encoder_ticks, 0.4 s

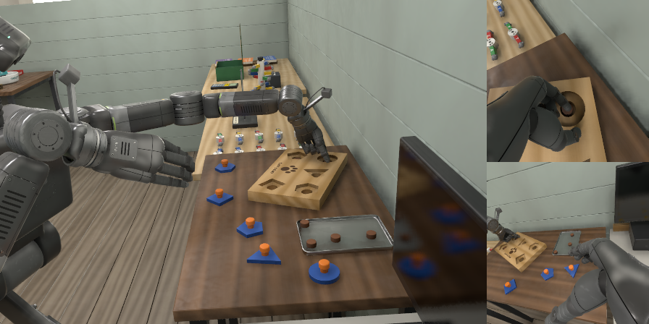R joints 81 33 -34 112 -96 79 -109, 462 -21 1096, -24 73 -64, 96 29 -2, 96, tips 15 -12 123, 21 106 124, 4 106 125, -13 107 122, -28 104 102. L joints 95 57 -81 47 64 -71 106, 637 619 862, 48 -22 -85, 16 -93 33, 18, tips 15 -24 125, 15 -69 126, 6 -44 74, -10 -40 66, -21 -39 60. Torso joints 188. Camera 878 -621 1377, -36 85 -38, 93 35 -8
2968,2424,1658,3324,953,2951,808,96,15,-12,123,21,106,124,4,106,125,-13,107,122,-28,104,102,3124,2693,1123,2583,2778,1239,3248,18,15,-24,125,15,-69,126,6,-44,74,-10,-40,66,-21,-39,60,188

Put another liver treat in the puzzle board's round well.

2968,2425,1658,3325,953,2951,808,96,15,-12,123,21,106,124,4,106,125,-13,107,122,-28,104,102,3141,2689,1133,2546,2781,1232,3207,19,15,-24,125,15,-70,125,6,-44,74,-10,-40,66,-21,-39,60,188
